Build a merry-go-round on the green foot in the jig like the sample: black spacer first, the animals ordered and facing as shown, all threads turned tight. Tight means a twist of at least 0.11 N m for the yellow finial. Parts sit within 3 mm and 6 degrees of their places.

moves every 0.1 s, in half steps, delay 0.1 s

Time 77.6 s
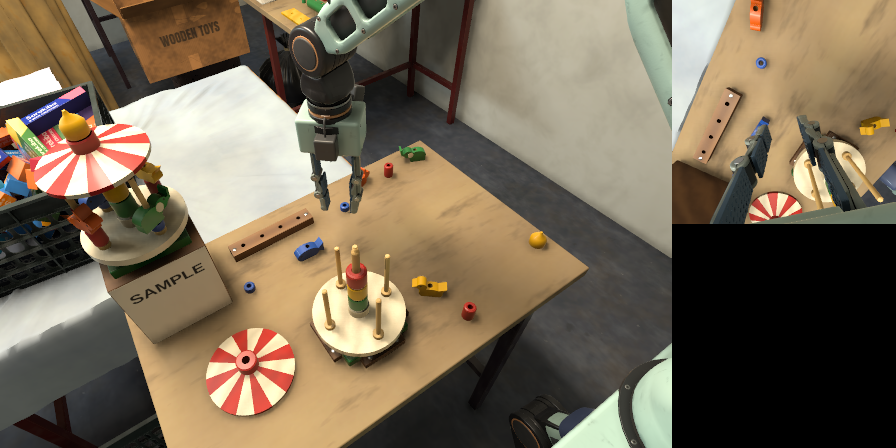C548 R494633385501600498598498481041e545516336

R504544582503492501500
R503540571503494501500
R501530552
R501522534
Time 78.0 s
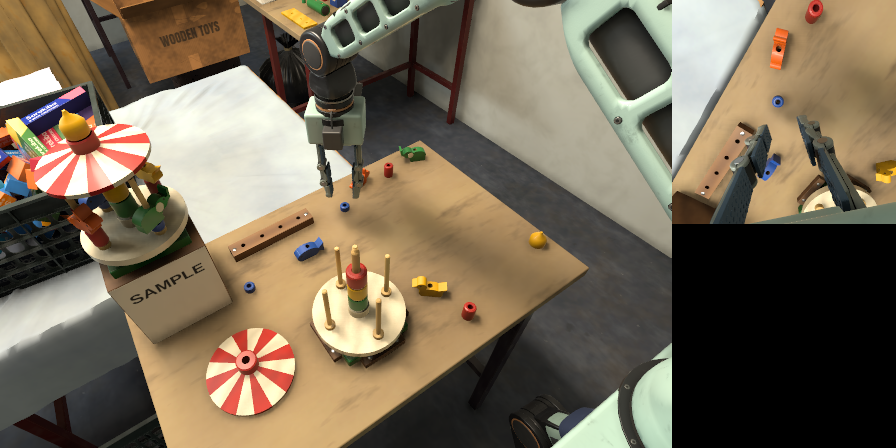C548 R495642402501600499599499486041e544529346

R500512516
hold
hold
hold
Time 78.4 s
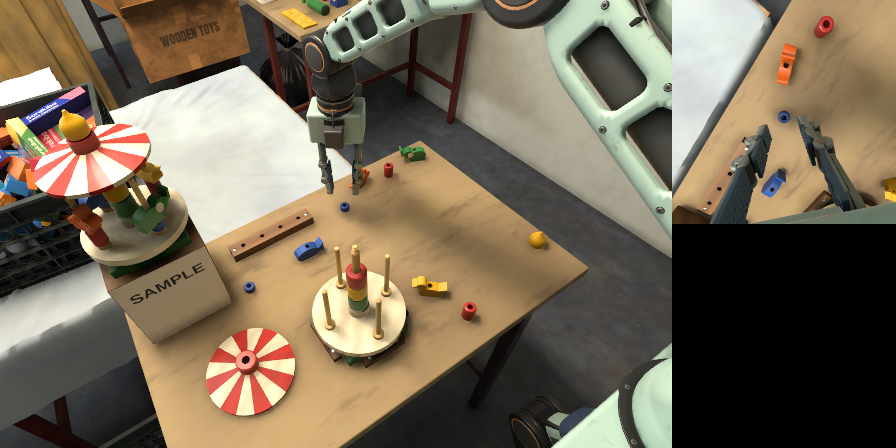C548 R495645405501600500599499486041e544531347

R500512500e493506499
R500526500498500501500e490514503
R500542500e490524510
R500548500e492526511
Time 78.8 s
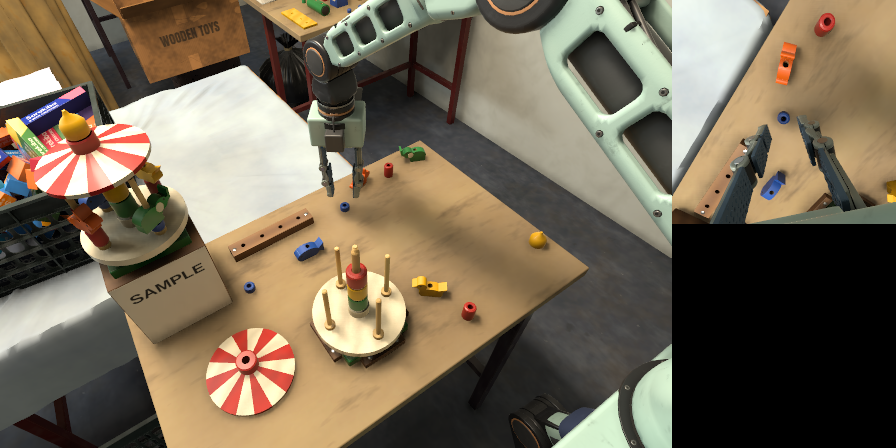C548 R495648405500600499599499486041e542533347

R499544498e494524510
R500532500
R500518500
R500510500500500500473
